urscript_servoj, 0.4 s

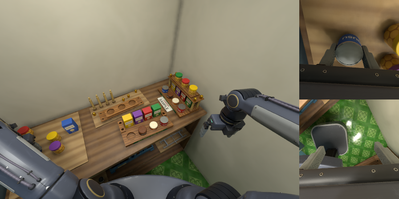R joints -22 -7 -23 120 -25 68 8, 310 -287 233, 0 0 -100, 0 -100 0, 110. L joints 49 37 -20 76 4 51 -35, 296 658 42, 0 0 -100, 50 -87 0, 53. Torso joints 532. Base. Head 1 46. Camera 52 2 726, 69 1 -73, 1 -100 0
servoj([-0.3784, -0.1180, -0.4031, 2.0904, -0.4294, 1.1869, 0.1462]) # right
rq_move(0) # right
servoj([0.8544, 0.6465, -0.3469, 1.3229, 0.0639, 0.8860, -0.6112]) # left
rq_move(132) # left
set_torso([0.532])
set_base([0.000, 0.000, 0.0000])
set_head([0.0126, 0.8110])

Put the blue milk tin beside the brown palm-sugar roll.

servoj([0.8003, 0.5057, -0.3492, 1.3357, 0.0033, 1.0159, -0.6573]) # left
rq_move(155) # left
set_base([0.000, 0.000, 0.0001])
